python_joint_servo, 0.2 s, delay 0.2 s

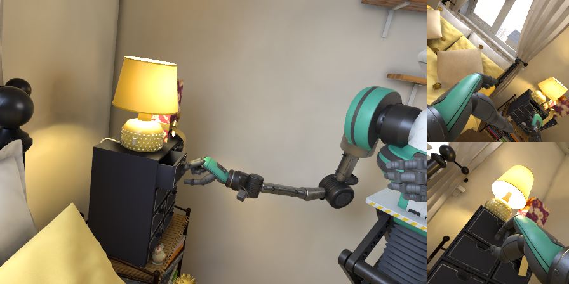R joints -7 9 21 108 -76 -28 86, 480 -526 308, 60 -61 -52, 37 -37 85, 6, tips 15 31 124, 16 61 125, 7 43 74, -10 40 66, -21 39 59. L joints 29 57 -10 142 -112 49 -90, 420 59 570, 4 -94 -33, -100 -5 2, 96, tips 15 12 123, 21 -106 124, 4 -106 125, -13 -107 122, -28 -104 102. Torso joints 235. Camera 1033 268 701, -61 -75 -26, -79 59 17
right.servo_j([-0.121, 0.148, 0.373, 1.885, -1.323, -0.484, 1.494])
right.gripper.move(0.006)
right.move_thumb(0.015, 0.031, 0.124)
right.move_index(0.016, 0.061, 0.125)
right.move_middle(0.007, 0.043, 0.074)
right.move_ring(-0.010, 0.040, 0.066)
right.move_little(-0.021, 0.039, 0.059)
left.servo_j([0.505, 0.995, -0.176, 2.473, -1.951, 0.856, -1.571])
left.gripper.move(0.096)
left.move_thumb(0.015, 0.012, 0.123)
left.move_index(0.021, -0.106, 0.124)
left.move_middle(0.004, -0.106, 0.125)
left.move_ring(-0.013, -0.107, 0.122)
left.move_little(-0.028, -0.104, 0.102)
torso.move(0.235)

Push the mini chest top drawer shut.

right.servo_j([-0.041, 0.250, 0.356, 1.770, -1.274, -0.500, 1.514])
right.gripper.move(0.008)
right.move_index(0.015, 0.066, 0.126)
right.move_middle(0.006, 0.044, 0.073)
left.servo_j([0.508, 0.994, -0.179, 2.472, -1.952, 0.857, -1.571])
